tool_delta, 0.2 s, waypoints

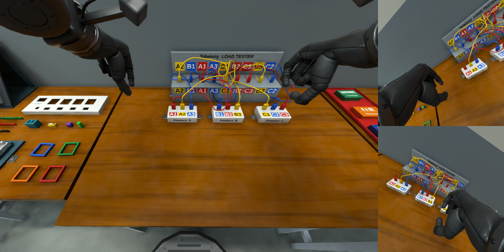R 217 190 257, -19 98 3, 5 -2 100, 15, tips 17 25 107, 17 68 107, 7 44 74, -10 40 66, -21 39 59. L -151 203 306, 2 100 3, 3 3 -100, 11, tips 15 -29 124, 15 -65 125, 7 -44 74, -10 -40 66, -21 -39 59. Base. Head 0 36. Camera 427, 0 76 65, 100 0 0

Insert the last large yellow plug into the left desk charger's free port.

R492487490501488497501t500500500i500500500m500500500r500500500l499500500 L457540482498499502499t500500500i500500500m500500500r500500500l500500500 B500500500 E499500
